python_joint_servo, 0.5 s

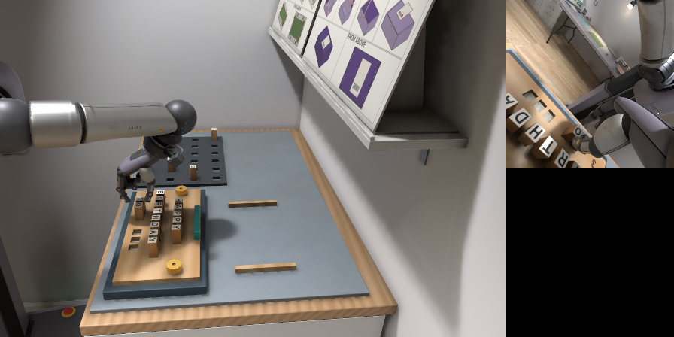R joints 127 64 47 96 -53 -110 -142, 371 -300 92, 0 0 -100, -98 19 0, 17, tips 13 18 105, 12 60 105, 6 37 62, -8 34 56. Torso joints 750. Base. Camera 389 -1061 552, 26 84 -47, 96 -28 3
arm.servo_j([2.213, 1.117, 0.826, 1.677, -0.933, -1.922, -2.479])
arm.gripper.move(0.017)
arm.move_thumb(0.013, 0.018, 0.105)
arm.move_index(0.012, 0.060, 0.105)
arm.move_middle(0.006, 0.037, 0.062)
arm.move_ring(-0.008, 0.034, 0.056)
torso.move(0.750)
base.move(0.000, 0.000, 0.000)

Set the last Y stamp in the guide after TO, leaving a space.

arm.servo_j([2.243, 1.175, 0.805, 1.648, -0.843, -1.852, -2.255])
arm.move_thumb(0.013, 0.019, 0.105)
arm.move_index(0.012, 0.060, 0.106)
arm.move_middle(0.005, 0.036, 0.062)
